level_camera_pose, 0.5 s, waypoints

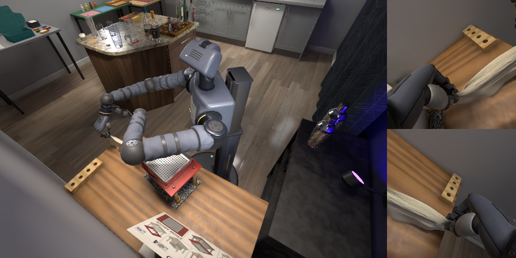R -537 824 673, 5 100 -5, -52 -1 -85, 0, tips 15 37 126, 22 50 125, 4 49 126, -12 47 121, -27 49 110. L -369 827 576, -4 100 1, 55 1 84, 0, tips 15 -36 125, 20 -50 125, 4 -49 125, -13 -47 122, -28 -90 109. Base. Camera 950, -2 75 66, 100 2 0
R366706418505600495448499415000t500500500i500500500m500500500r500500500l500500500 L408707394496600501555501584000t500500500i500500500m500500500r500500500l500500500 B500500500

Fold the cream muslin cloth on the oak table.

R357699405505600495448499415000t502518494i499492497m500496498 L399699380496600501555501584000t501486495i500508497m500502499
